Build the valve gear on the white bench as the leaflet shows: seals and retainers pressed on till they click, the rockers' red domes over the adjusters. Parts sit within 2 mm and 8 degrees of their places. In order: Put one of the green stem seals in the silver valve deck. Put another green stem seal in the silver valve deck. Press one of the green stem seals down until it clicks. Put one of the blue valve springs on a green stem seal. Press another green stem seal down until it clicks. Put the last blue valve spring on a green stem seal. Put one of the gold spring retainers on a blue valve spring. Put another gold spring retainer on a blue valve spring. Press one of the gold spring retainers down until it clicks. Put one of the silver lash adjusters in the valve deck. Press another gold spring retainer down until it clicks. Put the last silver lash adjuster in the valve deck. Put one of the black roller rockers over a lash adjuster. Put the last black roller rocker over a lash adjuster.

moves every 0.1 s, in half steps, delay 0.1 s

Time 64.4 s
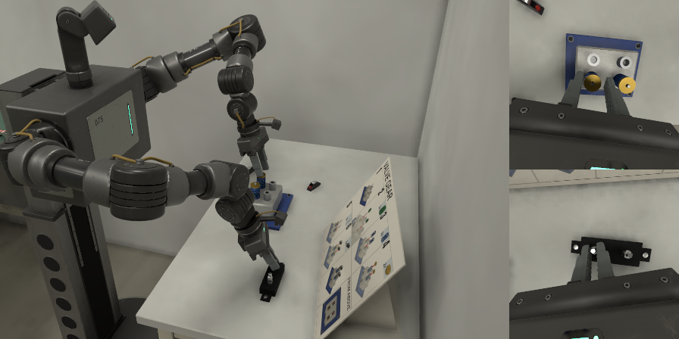C530 R513700472545589501501500400011e446614428 L507679553528595487458500409030e495589617

hold
hold
L500502500
L500506500
L500512500
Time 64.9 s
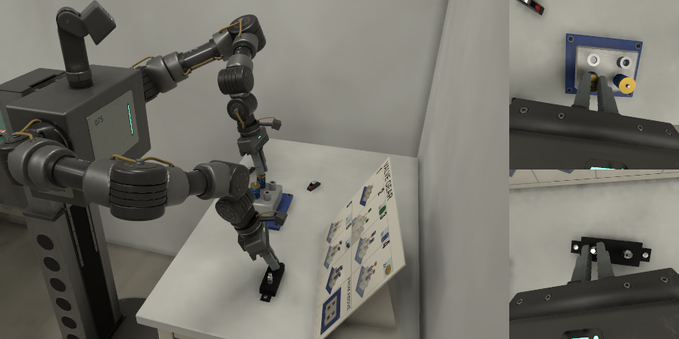C530 R513700472545589501501500400011e446614428 L507679553528595487458500409012e495589617

L498514501
L498518501
L498524501
L500524500
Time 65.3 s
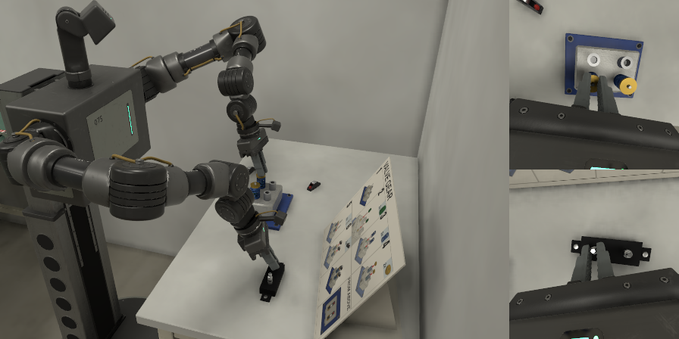C530 R513700472545589501501500400011e446613428 L507680553529595487458500409012e495590617

R503502500500500500500 L500528500
hold
hold
R502496499 L501522502501500504504
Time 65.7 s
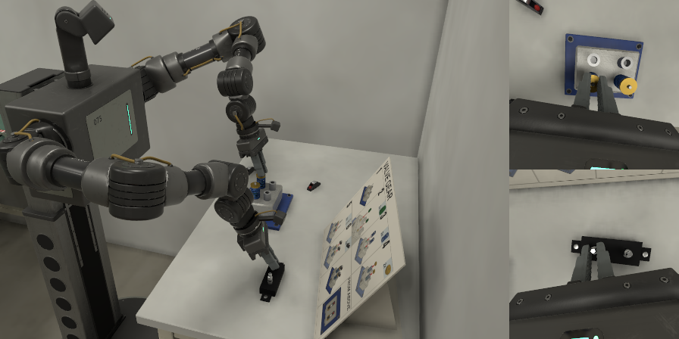C530 R513700472546589500501500400011e446614428 L507680553530595487458500409012e495591617

R502488499 L501516502
R503476500 L501504502501502502500
R501466502 L505488504501506502500e494488509
R500456507 L514476510501516502500e490484527
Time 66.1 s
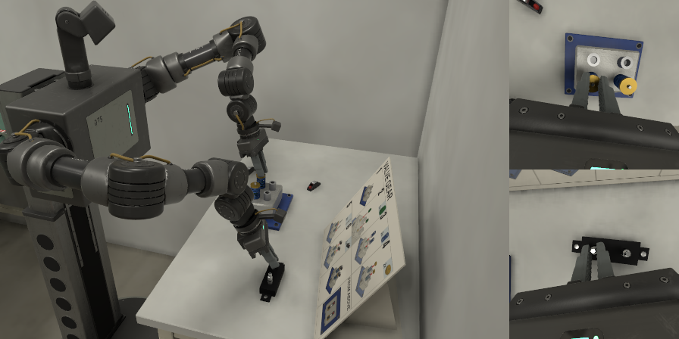C530 R513697471545589501501500400011e446612427 L507680553528595487457500410016e495590618

R499450520 L523468515501528502500
R502450540500498500500e509458530 L532476521502542503500
R501460560 L543486526502554503516
R503466581500498500500 L552494529502560503500
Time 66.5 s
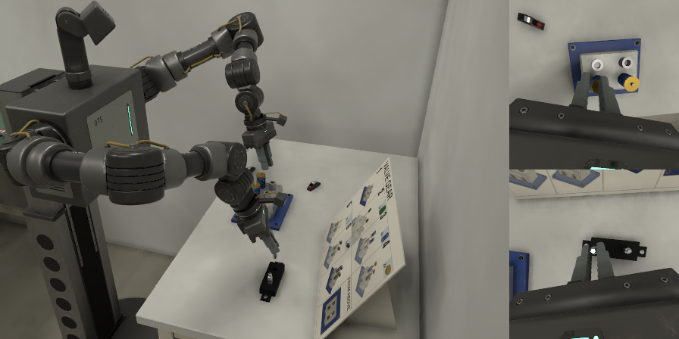C530 R513689474546589501501500400011e446605430 L510675555525596484444501417016e493589626

R502468596500498500500 L552500529502562503500
R502470604500496500500 L552504529504564502500e498508521
R501472605 L550508526504566502500
R499476606500498500500 L551512527504566499500
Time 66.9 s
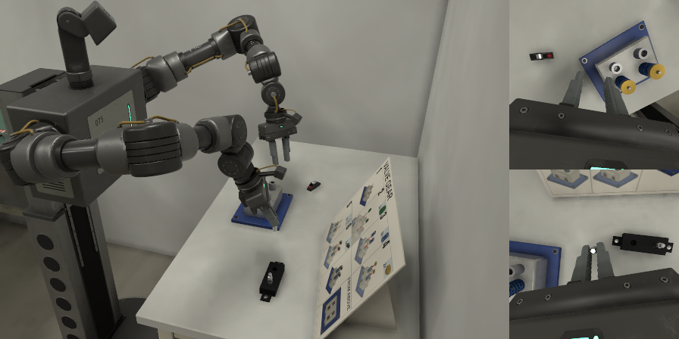C530 R514681492545589502503500400011e452599445 L521674562513597477414500449032e492592634

R501482605500498500500 L551520527504564499500
R502484606500496500500 L551526527504562499500
R503486608 L552530529504564499500
R502488609500498500500 L552534529506564498500e519520450
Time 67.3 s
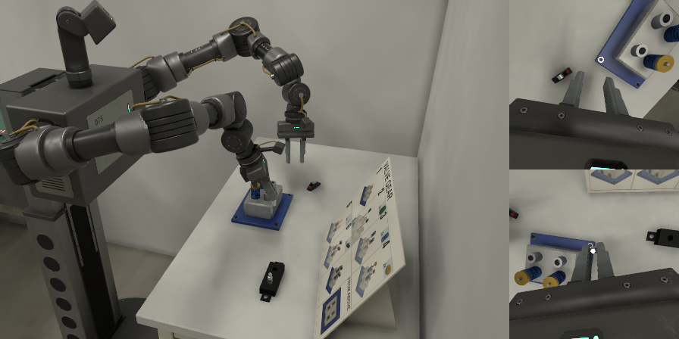C530 R514676518545589502505500400011e457597464 L534678568500597477400500501032e494594630

R501492605500498500500 L550538529506562498500
R501498598 L547542525505560497500
R501504585502496499500 L543544523503554498500
R499510564e497506561 L534542517503542498500
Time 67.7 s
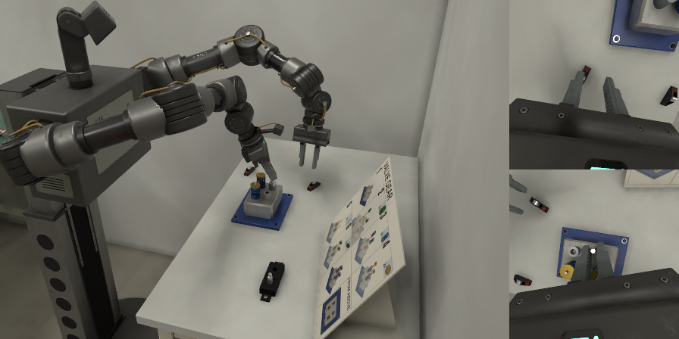C530 R515674541545589503507500400011e459597486 L545686575491598483411500546032e498598618

R499512540 L525534511502530496500
R499510520 L512524506500518497500
R499510506 L504516502
L500508500
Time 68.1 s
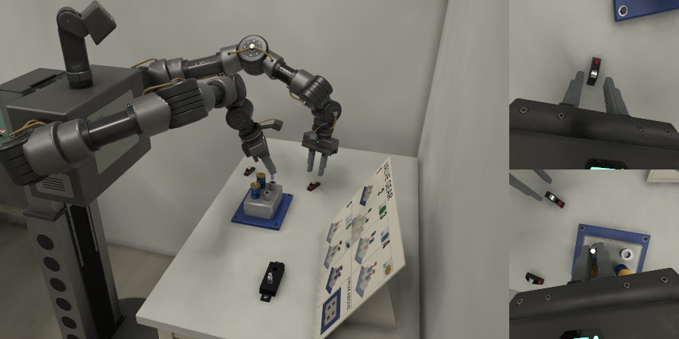C530 R515677551545589504508500400011e458599496 L550694577488598486425500566032e500604609

R499502498
hold
hold
R500500500
R500502500 L500500500
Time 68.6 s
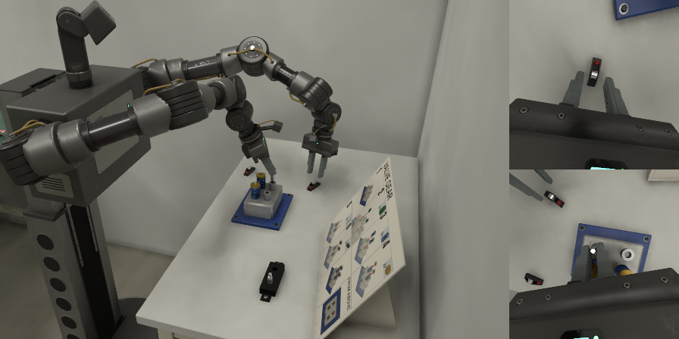C530 R514677551545589504508501400011e458599495 L550695578489598487425500566032e500604609

R499506498
R499508498
R500510500
R500510500
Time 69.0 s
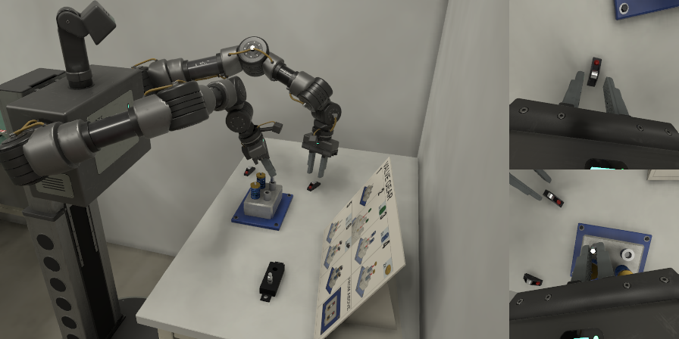C530 R514679551545589504508500400011e459600495 L551695578489598487425500566032e500604609

R500508500
hold
hold
hold
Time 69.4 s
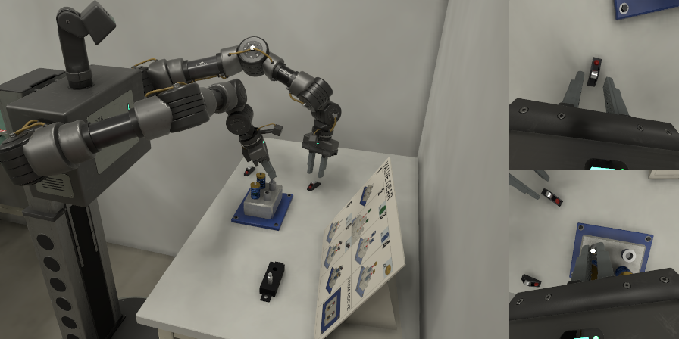C530 R515680551545589504508500400011e459601495 L551695578489598487425500566032e500604610

R499504498
R499508498
R500512500
R500512500
R500510500
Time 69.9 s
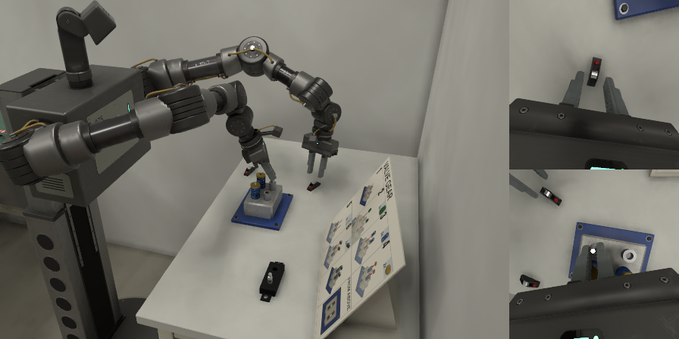C530 R515682551545589504508501400011e459602495 L551695578489598487425500566032e500604610

R500508500
hold
R500502500500500500510
R500500500500500500509
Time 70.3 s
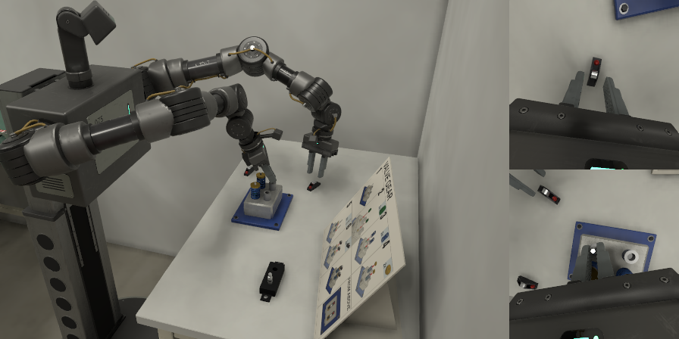C530 R515684551545589504508500400011e459603496 L551695578489598487425500566032e500604610

hold
hold
hold
R497494500
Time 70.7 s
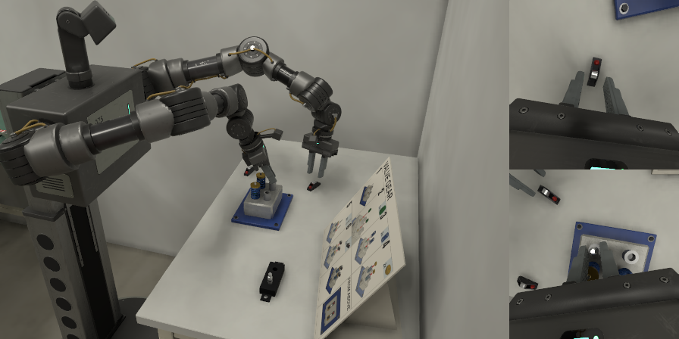C530 R515684551545589504508500400020e459603496 L551695578489598487425500566032e500604609

R499486498
R500476500
R499468498
R500460493
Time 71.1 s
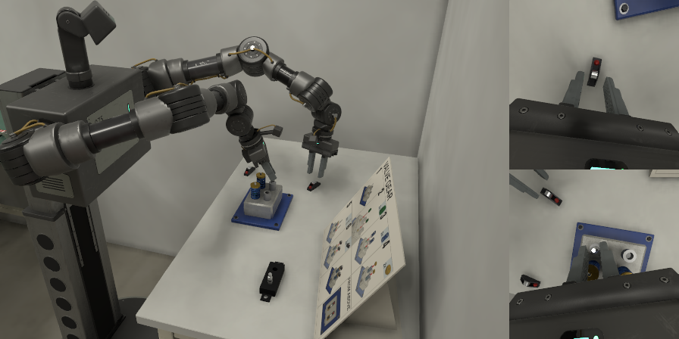C530 R515680551545589504508500400020e459602495 L551695578489598487425500566032e500604609

R498460484
R498466462498502501500
R496478439500502503507
R495488417500502503500
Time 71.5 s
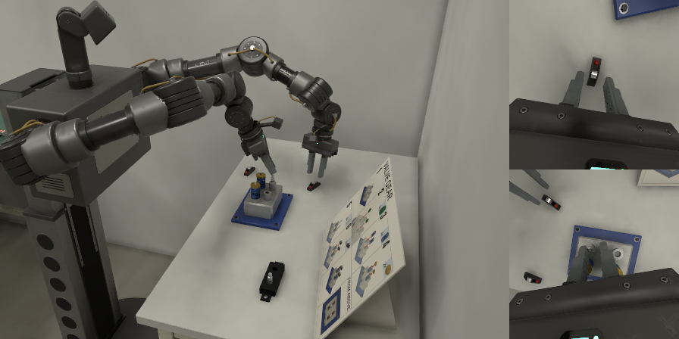C530 R514673545545589503507500400020e458596492 L550695578489598486425500566032e500604609

R495498403501502504500
R495504396499502506500
R494508391499502506500
R494510391
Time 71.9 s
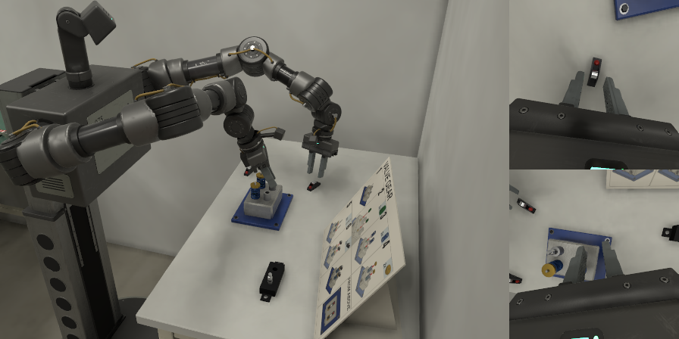C530 R513672527543590503506500400027e458594473 L551695577489598487425500566032e500604610

R494512394501502504500e481500411
R494514394499504506500
R494514394
R494518394501502504500
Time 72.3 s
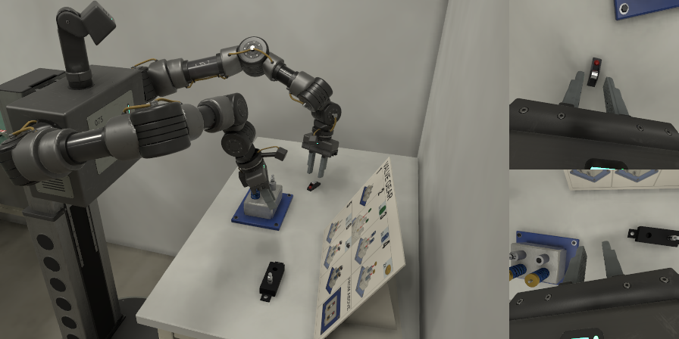C530 R512675501540592502504500400027e454595453 L551695577489598487425500566032e500604610

R494522394501502504500
R495524396499502506500
R494524399
R495526403500502503500
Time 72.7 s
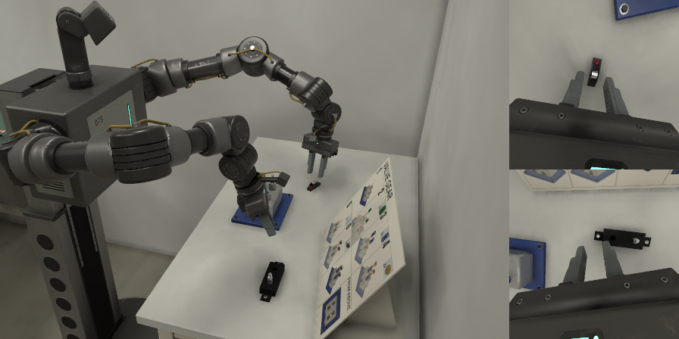C530 R511680479537593501503500400027e447599436 L551695577489598487425500566032e500604610

R495528413500502503500e472518451
R496528432500502503500e477510465
R495526452500502503500e485514476
R499520474
